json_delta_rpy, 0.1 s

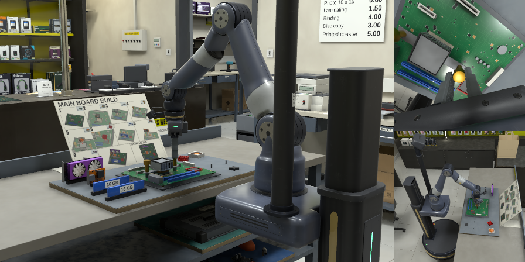R 496 14 93, 0 0 -100, 77 -64 0, 22. Base. Camera -766 1138 469, 71 -69 -17, -70 -72 0

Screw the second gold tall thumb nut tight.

{"arm": {"position": {"x": 0.0, "y": 0.0, "z": -1.0}, "grip": 0.30}}
